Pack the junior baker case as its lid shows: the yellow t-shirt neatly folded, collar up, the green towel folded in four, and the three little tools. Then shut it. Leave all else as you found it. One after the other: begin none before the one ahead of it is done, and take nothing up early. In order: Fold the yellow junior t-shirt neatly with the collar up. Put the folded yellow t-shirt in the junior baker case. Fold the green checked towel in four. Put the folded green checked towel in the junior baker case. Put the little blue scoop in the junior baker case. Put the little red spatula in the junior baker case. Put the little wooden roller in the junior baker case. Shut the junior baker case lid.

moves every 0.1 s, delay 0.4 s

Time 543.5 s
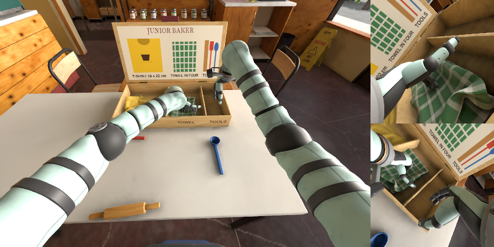C549 R535597367503594466493534594050t513508605i518571605m503571605e564573297 L497628383501600509487509401000t598472543i517464599m504461599e453572295 E500536

L499499501503500500500
L499499501503500500500
L499499502503500500500
L499499502503500500500
L499499501503500500500
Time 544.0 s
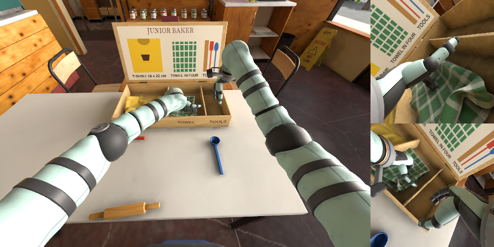C549 R535597367503594466493534594050t513508605i518571605m503571605e564573297 L498628385502599514487515402000t598472543i517464599m504461599e454572295 E500536

L500499501503500500500
L500499501503500499500
L499499501503500499500
hold
L499499498
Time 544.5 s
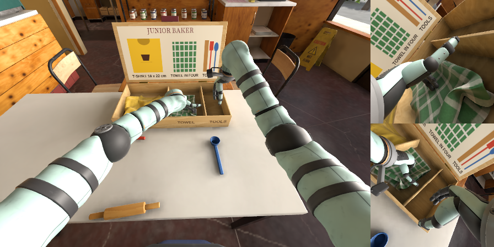C549 R535597367503594466493534594050t513508605i518571605m503571605e564573297 L497628388502598520487520403000t598472543i517465599m504461599e456573294 E500536

hold
hold
L499495496
R499498499 L498491496
R498498499 L498488496499500500500
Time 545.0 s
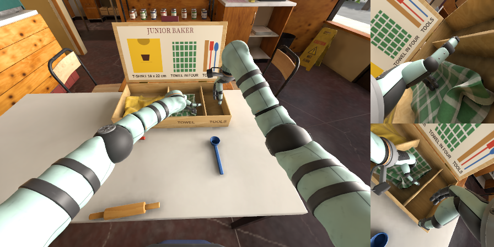C549 R535597367503594466493534594050t513508605i518571605m503571605e564573297 L498628390503597523487523404000t598472543i517465599m504461599e458573294 E500536

R498498498 L498486495
R498498498 L498485494499500500500
R498499499500499500500 L497485494
R498499499 L496484494498500500500
R497498499 L496483493497500500500
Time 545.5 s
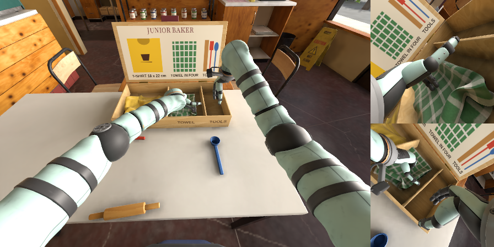C549 R534597367503594466493534594050t513508605i518571605m503571605e564573297 L498625389503597522487523403000t598472543i517462600m504461599e455572294 E500536

R496498499 L493482492495500501500
R496499499 L490482491494500501500
R497499500 L486482489493500501500
R497499500500499500500 L481482488492500501500e483489502
R496498500 L478482487492500501500
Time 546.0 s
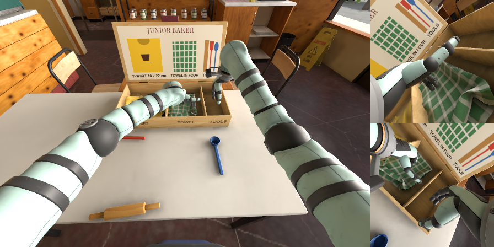C549 R533597368503594466492535594050t513508605i518571605m503571605e563572297 L496618387503598520487520403000t598472543i517462600m504461599e448570296 E500536

R496498499 L476482486491500501500
R496499499 L475484486491500501500
R496499500501499500500 L476485486491500501500
R497499500 L479487487491500501500
R497499500500499500500 L483489489492500502500
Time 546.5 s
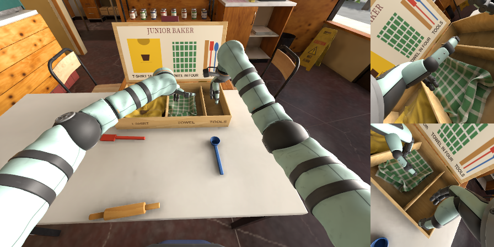C549 R531597369503594465491535593050t513508605i518571605m503571605e561570298 L488609381501600507487507401000t598472543i517462600m504461599e437565297 E500536

R497499499 L486491491491500502500
R497498499 L488492492491500501500
R498499499 L491493493492500501500
R498499499500499500500 L492494494493500501500
R498498499 L493495494493500501500
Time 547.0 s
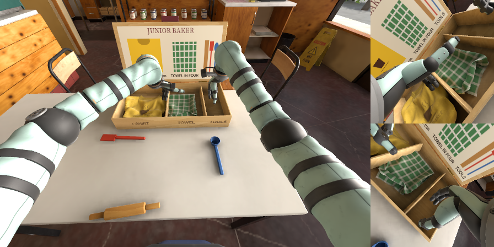C549 R529597370504594466490534593050t513508605i518571605m503571605e559569298 L476602374499600491487491401000t598472543i517462600m504461599e427561296 E500536

L494495495494500501500
R499498498 L495495496495500501500
R499499499 L496496496496500501500
R499499499 L497497496497499501500
L497498496497499501500
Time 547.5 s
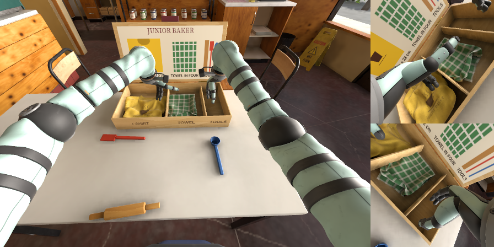C549 R528598371504594466489535593050t513508605i518571605m503571605e558568298 L471599371497597476487476404000t598472543i517462600m504461599e428558296 E500536

R500498497
R500498497
hold
hold
R501498495501498501500t500504500i500495500m500495500 L498498497t491511523i501477505m500478506
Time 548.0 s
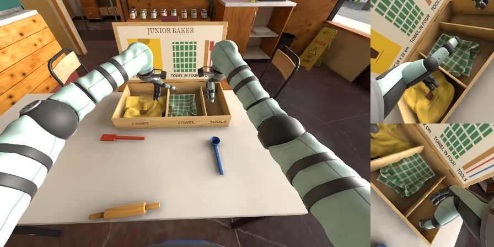C549 R527598371504594466489535593050t513508605i518571605m503571605e557567298 L468598369496595469488468406000t598472543i517462600m504461599e429556297 E500536

R501498493502496501500 L496498496501500500500t473518543
R501498492502495501500i500495500m500495500 L496498495t450518551
R502499491502495501500t500504500i500495500m500495500 L496499494501500501500t431507539
R502499490502494502500t500504500i500495500m500496500 L495499495t439500520
R502499490502494502500t500504500m500497500 L494498495501499500500
R502499490502494502500 L494499494502499500500t484495501
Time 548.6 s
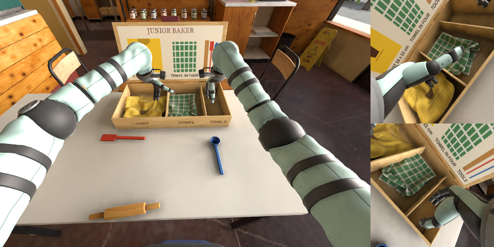C549 R527598370504594467486533593044t513511605i518567605m504567605e559569298 L467598369496595469488469406024t590483565i518446605m503446604e428556297 E500536

R502498488503492502500t500507498i500496499m500497499 L493499493t495492500
R502498487503491502500t500501500i499500500m500499500 L493499492501500500500t499494500i499505500m500503500
R503499486503491502500i500501500 L492499492502500500500t499498500i499500500m500500501
R503500485503490502500m500501500 L492500492502499501500t500497500i500501500m500501500
R503500484504489503500m500501500 L491501492502499501500t500498500i500498500m500499500
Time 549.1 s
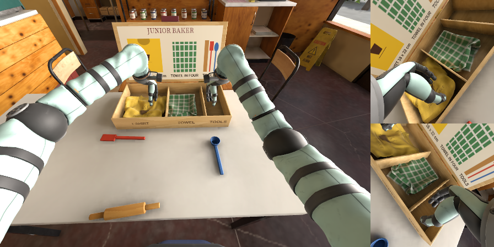C549 R528598366505596472475528593034t513516605i518561605m504562605e564577296 L464598367495596471489471405037t514489604i518439605m504439605e422557295 E500536

R503500483504488503500 L490501491502499501500t500498500
R503500482504488503500 L491501490502499500500
R503501481505487504500 L490501489503499500500
R503501481505486504500 L490502489503499501500
R502501480505486504500 L491502489503499501500
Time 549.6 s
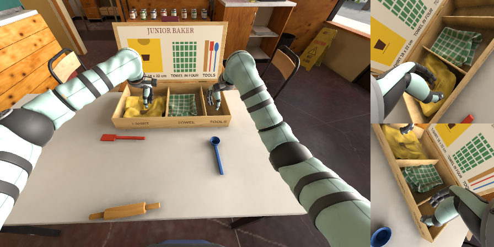C549 R530598359505598481456520588032t513517605i518561605m504561605e570585291 L460599363494597475491474404030t513483604i518441605m504440605e415559292 E500536

R502502479505485504500 L491502489503499501500
R502503479505484502500 L491503488503500501500
R502503479505484500500 L491504487503500502500
R501504479505485499500 L492505487503499502500e488500492
R501505479505485499500e503512489 L492505488503499501500
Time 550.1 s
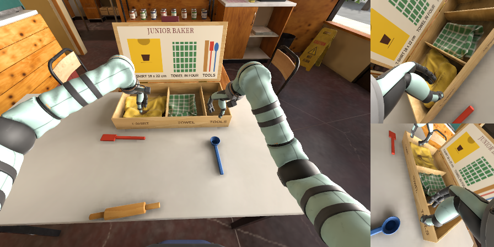C549 R531600349502600492435507575033t513517605i518562605m504562605e577594284 L455601358494598480493480402030t513482604i517440605m504440605e406560288 E500536

R501505479505485499500e502511489 L492505489503499501500
R501506480504485499500e503510489 L493506489504499502500
R501507481504486498500 L493506488503500502500
R501507482504487498500 L494506489503500501500
R501507483504487499500 L495506490503499501500
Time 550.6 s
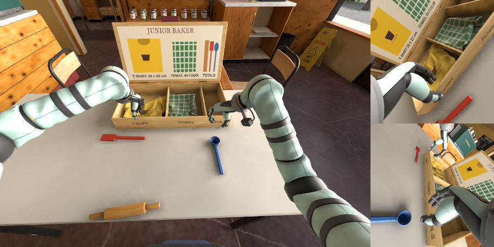C549 R532602338502600503415500553033t513517605i518562605m504562605e582602277 L450604352491599487494486401030t513482604i517440605m504440605e398561283 E500536

R501507484504488499500 L496506490503500501500
R501507485503489499500 L496506491502500501500
R501507486503490499500 L496505492502499501500
R501506487503491499500 L497505492502499501500
R500505488503492499500e498507491 L498504493502500501500
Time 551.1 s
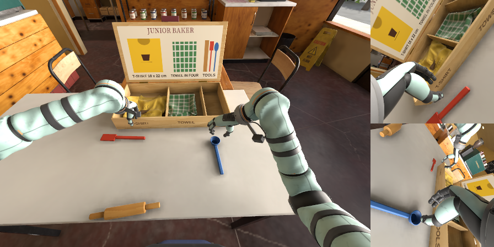C549 R533607329503599513404499529033t513517605i518562605m504562605e585607270 L446608346488599493496493400030t513482604i517440605m504440605e393563278 E500536

R500504489502493499500e497506492 L498503494502500501500
R501504490502494500500e499505494 L498503494
R501503492502494500500e500504495 L498503494501500501500
R500503492502495499500 L499503495501500501500
R500503492502495499500 L499502495
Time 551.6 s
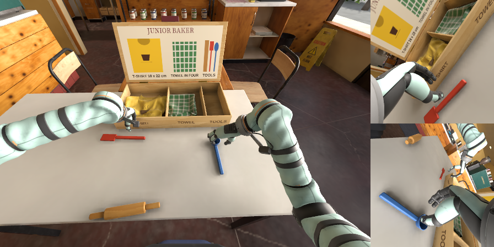C549 R533611322501598521401499510033t513517605i518562605m504562605e587611264 L444612343486599497496497400030t513482604i517440605m504440605e390565274 E500536

R501503493501495500500 L499502495501499500500
R501501496 L499500497
hold
hold
hold
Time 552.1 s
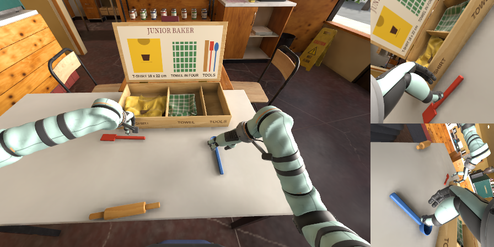C549 R533614318500597525400500499033t513517605i518562605m504562605e587613261 L443615340485599499497499400030t513482604i517440605m504440605e388566273 E500536

hold
L501499499
R500499500
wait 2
R501498499
hold
Re509495502
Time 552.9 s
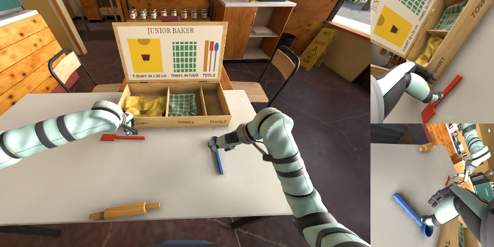C549 R533614317499597525400500497033t513517605i518562605m504562605e587614260 L443615340485599500497499400030t513482604i517440605m504440605e388566272 E500536

Re528483505
Re540471508 L501498500
Re541465509
Re537461510
Re533458510
R500498499e528455511
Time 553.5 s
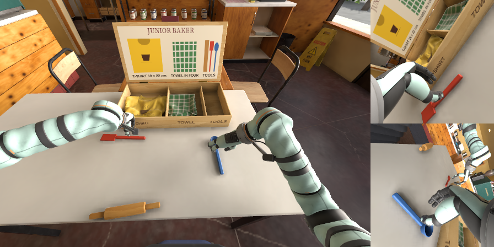C549 R533614317500597525400500497033t513517605i518562605m504562605e593610261 L443615340485599500497499400030t513482604i517440605m504440605e388566272 E500536

Re522454511
Re516459509
hold
R501499499
hold
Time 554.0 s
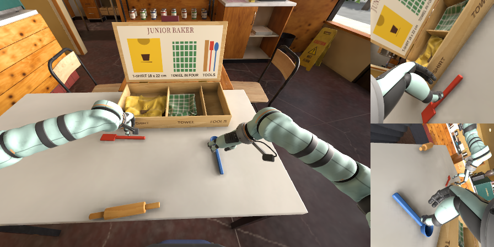C549 R533614317500597525400501497033t513517605i518562605m504562605e613588267 L443615340485599500497499400030t513482604i517440605m504440605e388566272 E500536

hold
hold
R500500499 L499500499
R500502500499500500500 L499502499
R501503500498499499500 L499503499501500500500
R501504500498499499500 L498504500
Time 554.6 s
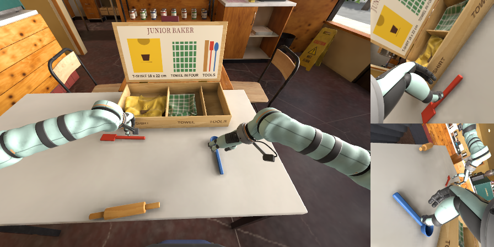C549 R533614317499597525400500497033t513517605i518562605m504562605e617577269 L443615340485599500497499400030t513482604i517440605m504440605e388566272 E500536

R500504500498499500500 L498504500
R500504500 L499504500
R501504500498500500500 L499503499
R501504500498500500500 L499503499500500499500
R500504500498499500500 L499504500
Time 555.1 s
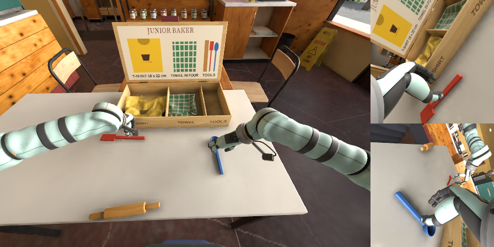C549 R534616317500597522400501496033t513517605i518562605m504562605e616578269 L442617340485599501497500400030t513482604i517440605m504440605e388567272 E500536

R500504500498499500500 L499504500
R500504500498500500500 L500503499
R501504499 L500503499
R501504499499499499500 L500504499
R500504499 L500504499
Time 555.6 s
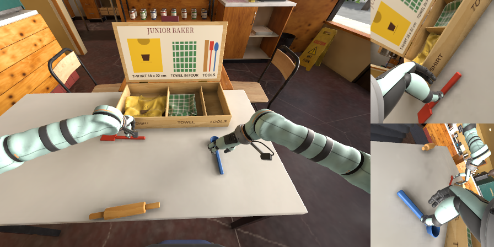C549 R534619318499598519400500495033t513517605i518562605m504562605e615579270 L442620340486599500497500400030t513482604i517440605m504440605e388569271 E500536

R500504499 L500504499
R500504499 L500503499
R500504499499500500500 L500503499501500499500
R500504499 L500504499
R500504499 L499504499
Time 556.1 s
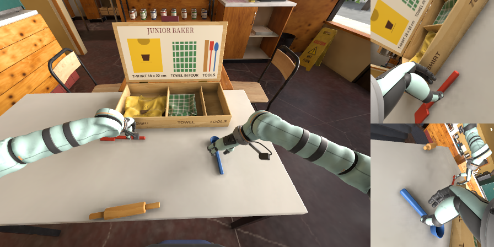C549 R534622318500599516400501494033t513517605i518562605m504562605e614580270 L442623340486599500497500400030t513482604i517440605m504440605e388570271 E500536

R500504499 L500503499
R500504499 L500503499
R500504499 L500504499
R500502499
R500500499 L500500499
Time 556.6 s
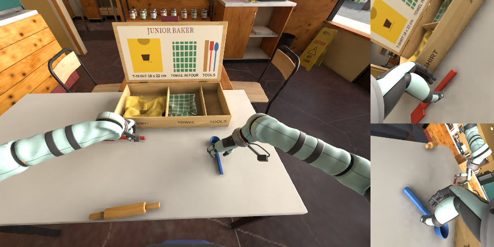C549 R534626318500599515400501494033t513517605i518562605m504562605e614582270 L441626341487599501497501400030t513482604i517440605m504440605e388572270 E500536

hold
hold
hold
hold
R500499499
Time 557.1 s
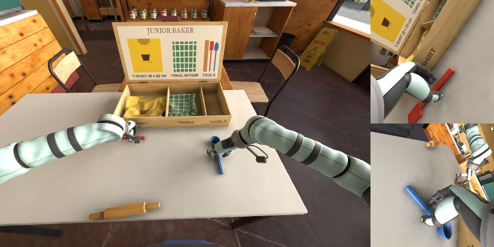C549 R534628318500599515400501494033t513517605i518562605m504562605e613583269 L441628340487599501497501400030t513482604i517440605m504440605e388573270 E500536

hold
hold
R500499500
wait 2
Rt500502500 Li500501500m500501500
Rt500506499i500496500m500495500 Lt500495500i500505500m500505500
hold
Rt500505500i500496500m500495500 Lt500495500i500505500m500505500
Ri500496500m500495500 Lt500496500i500505500m500505500
Rt500503500i500496500m500495500 Lt500496500i500505500m500505500
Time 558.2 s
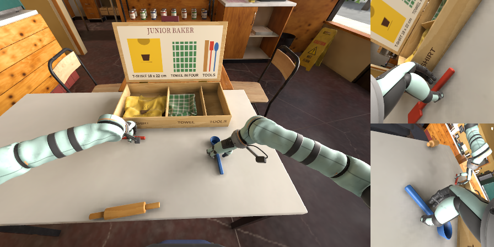C549 R534628318500599515400501494032t513518605i518561605m504562605e613583269 L441628340487599501497501400029t513482604i517440605m504440605e388573270 E500536

Rt500504500i500496500m500495500 Lt500496500i500505500m500505500
Rt499504500i500496500m500495500 Lt500496500i500506500m500506500
Rt499504500i500496500m500495500 Lt500498500i500506500m500506500
Rt500504500i500496500m500497500 L500499499t500495499i500503499m500501499
Rt500499500i500496500m500501500 Lt501487496i500506497m500502498
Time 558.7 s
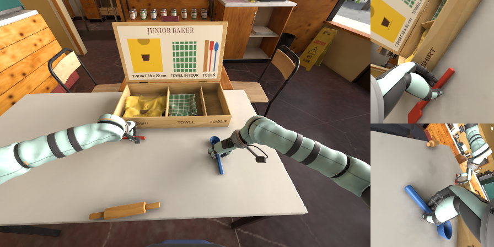C549 R534628318500599515400501494018t513524604i518555605m504553605e613583269 L441628340487599501497501400014t513475604i517448605m504448605e388573270 E500536

R500499499i500495500m500501499 Lt502480493i499510495m500504497
Rt500507498i500497499m500496499 Lt502480492i499511495m500506497
Rt501516495i499494497m500494498 Li499513495m500507497
Rt502522492i499491495m500492497
R500499499i499490496 Lt501482493
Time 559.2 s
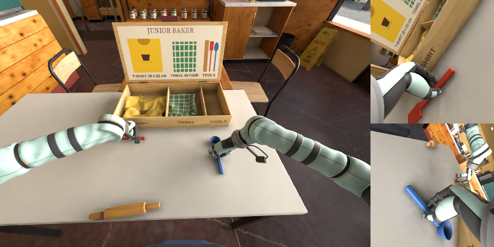C549 R534628318500599515400501494012t513525605i518550606m504551606e613583270 L441628341487599501497501400010t513473605i518451605m504451605e388573270 E500536

Rt502519493
R500499499i500489496
hold
L500499499
hold
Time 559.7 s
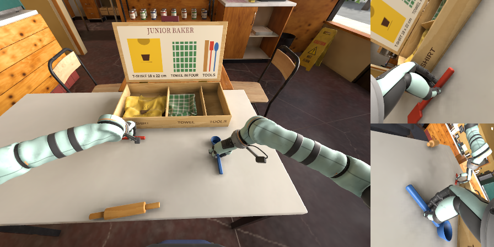C549 R534628318500599515400501494009t513528604i517550605m503549605e613584269 L441628340487599501497501400008t513472604i517451605m503451605e388573270 E500536

hold
hold
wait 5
R500495499 L500495499
R500491499 L500491499
R500488499 L500489499
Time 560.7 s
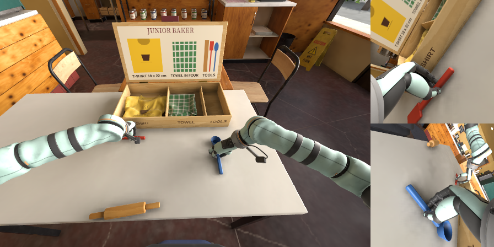C549 R534628318500599515400501494009t513528604i518549605m503549605e613584269 L441628341487599501497501400008t513472604i517451605m503451605e388573270 E500536

R500487499 L500488499
R500485500 L500487499499500500500
R500484500 L500486499
R500484500 L501485498
R500482500 L501483498
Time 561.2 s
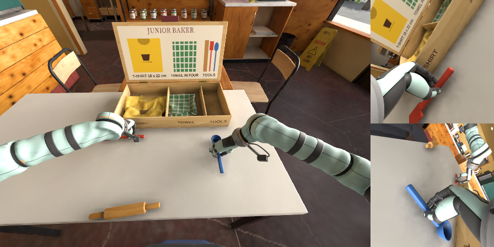C549 R534625318500599515400501494009t513528604i518549605m503549605e614582270 L441625340487599501497501400008t513472604i517451605m503451605e388572270 E500536

R501480502501501499500 L501480498500503500500
R501479505 L501478496500505500500
R502478509500501498500 L502476494500506500500
R503476513500501498500 L503474493500507500500
R504475517501500497500 L504474492500507500500
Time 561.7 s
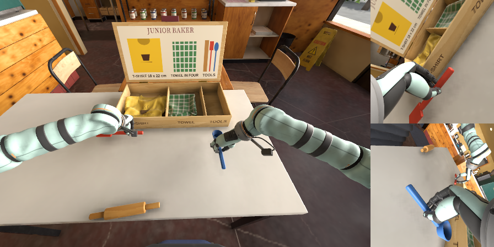C549 R534616319500599515400501494009t513528604i518549605m503549605e615577272 L442617340487599500497500400008t513472604i517451605m503451605e387568271 E500536

R504475521501501497500 L504474492500508500500
R504476523501501497500 L504476493499509500500
R505478524501501497500t501518493m501492496 L504478495499509500500
R505482525501501497500 L504481496500509500500
R505485525502501496500 L503482497500510500500
